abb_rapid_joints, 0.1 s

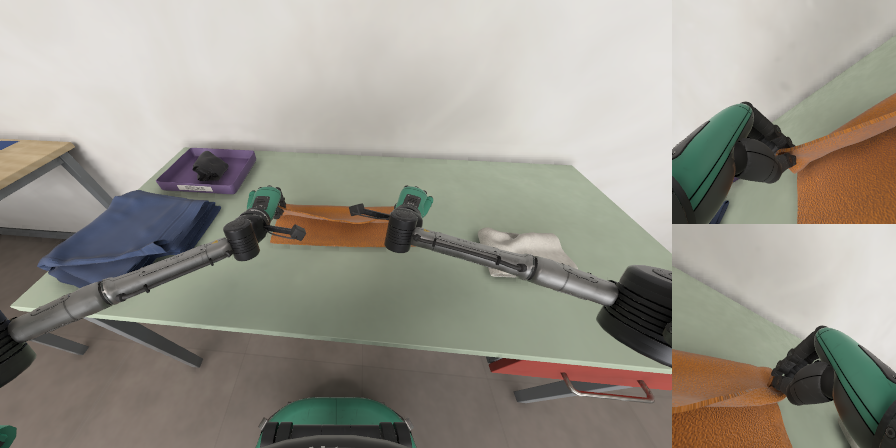R joints 61 42 -79 105 -8 -87 96, 591 -191 865, 47 -23 -85, 76 -39 52, 0, tips 16 42 124, 22 52 126, 4 51 126, -11 42 119, -28 49 109. L joints 49 50 -67 108 -14 -52 83, 601 157 862, 57 -2 -82, -82 3 -57, 0, tips 16 -40 124, 22 -51 126, 3 -46 124, -12 -47 121, -28 -49 110. Torso joints 244. Base. Head 0 40. Camera 139 0 1295, 68 0 -73, 0 -100 0
T_ROB_R: MoveAbsJ [61.0,42.1,-78.9,105.4,-7.7,-86.7,95.8], vmax, fine, tool0;
T_ROB_R: g_MoveTo 0.0;
T_ROB_R: Set_thumb [16.1,41.8,123.9];
T_ROB_R: Set_index [21.9,51.7,126.1];
T_ROB_R: Set_middle [3.7,51.1,126.0];
T_ROB_R: Set_ring [-11.3,42.1,118.7];
T_ROB_R: Set_little [-27.8,49.3,109.0];
T_ROB_L: MoveAbsJ [48.7,49.6,-67.0,108.1,-14.3,-52.2,82.8], vmax, fine, tool0;
T_ROB_L: g_MoveTo 0.0;
T_ROB_L: Set_thumb [16.1,-39.6,124.0];
T_ROB_L: Set_index [22.2,-50.8,125.8];
T_ROB_L: Set_middle [3.3,-45.9,124.4];
T_ROB_L: Set_ring [-12.1,-46.7,121.4];
T_ROB_L: Set_little [-27.7,-49.4,109.5];
Set_torso [244.0];
Set_base [0.0,0.0,0.0];
Set_head [0.1,40.0];

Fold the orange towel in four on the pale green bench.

T_ROB_R: MoveAbsJ [59.4,42.6,-78.9,107.4,-7.8,-88.9,96.6], vmax, fine, tool0;
T_ROB_R: Set_thumb [21.5,82.5,98.3];
T_ROB_R: Set_index [17.9,23.8,111.3];
T_ROB_R: Set_middle [4.8,37.3,118.8];
T_ROB_R: Set_ring [-11.3,42.6,119.2];
T_ROB_R: Set_little [-27.8,49.6,109.0];
T_ROB_L: MoveAbsJ [46.7,51.0,-67.1,110.6,-15.1,-53.4,83.5], vmax, fine, tool0;
T_ROB_L: g_MoveTo 0.4;
T_ROB_L: Set_thumb [21.5,-80.9,98.2];
T_ROB_L: Set_index [18.0,-23.6,110.4];
T_ROB_L: Set_middle [5.8,-35.5,117.7];
Set_base [0.0,0.1,0.0];
Set_head [-0.1,40.0];
